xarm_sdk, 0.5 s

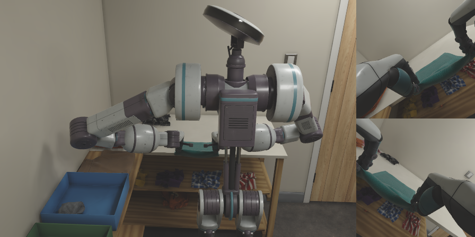R 418 29 886, 41 0 -91, 91 7 40, 0, tips 23 46 154, 30 62 155, 8 60 154. L 416 239 887, 40 -1 -92, -92 7 -40, 0, tips 20 -46 154, 27 -66 155, 6 -64 155. Base. Camera -1253 175 1815, 91 4 -41, 4 -100 0
right.set_servo_cartesian([418.2, 29.1, 886.0, 156.1, 1.5, 93.5])
right.set_gripper_position(0)
right.move_thumb(22.8, 45.6, 153.7)
right.move_index(30.3, 62.0, 154.7)
right.move_middle(7.6, 59.9, 154.4)
left.set_servo_cartesian([416.1, 238.5, 887.4, -156.6, 1.2, -93.9])
left.set_gripper_position(0)
left.move_thumb(20.2, -46.0, 153.9)
left.move_index(27.3, -66.5, 155.2)
left.move_middle(5.9, -64.3, 155.1)
base.move(0.0, 0.0, 0.0)

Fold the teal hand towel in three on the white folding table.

right.set_servo_cartesian([394.1, 29.6, 839.4, 144.2, 2.3, 93.1])
right.move_thumb(25.6, 79.9, 138.7)
right.move_index(28.1, 38.8, 144.0)
right.move_middle(6.6, 49.7, 148.1)
left.set_servo_cartesian([393.7, 239.3, 841.0, -144.5, 1.7, -93.4])
left.move_thumb(25.5, -81.8, 138.6)
left.move_index(29.0, -42.6, 144.3)
left.move_middle(6.9, -52.0, 148.1)
